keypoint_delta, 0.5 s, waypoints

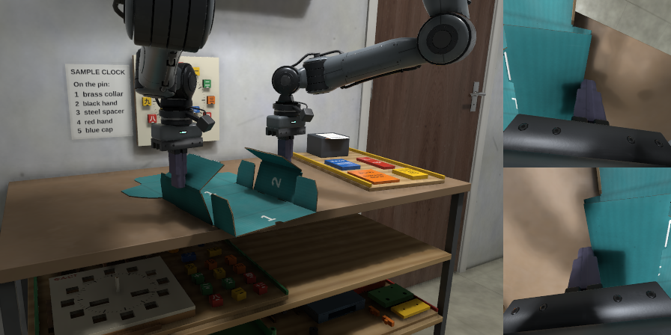R 89 227 1021, 0 100 0, -78 0 -63, 0. L -152 227 828, 0 100 0, -78 0 -63, 0. Base. Camera 314, 0 23 97, 100 -1 0

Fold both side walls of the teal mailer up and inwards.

R490500491502499502495499497 L511500509498499499506499505 B500500500
